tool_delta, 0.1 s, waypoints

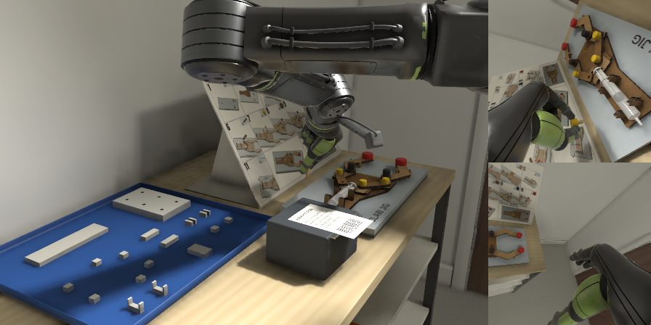R 532 88 1046, 0 100 0, -29 0 96, 96, tips 15 -12 123, 21 106 124, 4 106 125, -13 107 122, -28 104 102. L 128 360 1008, -41 86 29, -54 2 -84, 3, tips 16 -34 124, 16 -60 125, 7 -44 68, -10 -42 60, -21 -40 55. Base. Camera 450, 0 33 94, 100 0 0

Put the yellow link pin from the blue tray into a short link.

R501500500500500500500 L513474493507486510497t500496499i501504499m500500500r500500500l500501500 B500500500
